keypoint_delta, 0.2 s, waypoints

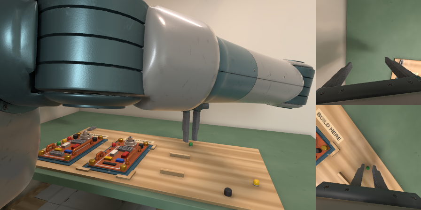R 134 288 771, 0 100 0, 88 0 47, 31. L -474 216 1013, 0 100 0, 100 0 -5, 128. Base. Camera 328, 1 20 98, 100 -3 0

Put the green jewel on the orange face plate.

R501510495 L500500500500500500500500500
